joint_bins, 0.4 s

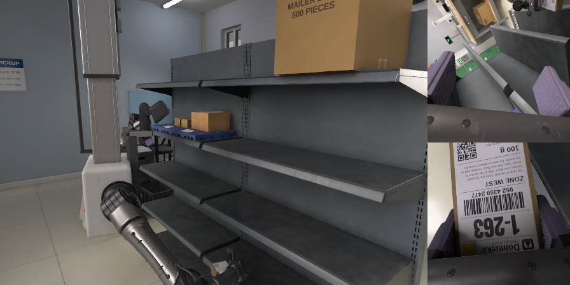R joints 40 49 -69 91 -74 49 -75, 472 -190 85, 0 74 -67, 100 0 0, 76. L joints 146 96 -81 134 -23 76 -135, 188 287 668, 20 -85 -49, 43 52 -73, 94. Torso joints 80. Base. Camera 58 -1252 915, 31 93 -18, 95 -32 0

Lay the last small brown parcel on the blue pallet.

122 138 128 141 132 139 110 195 128 128 128 128 128 128 128 255 128 128 128 128
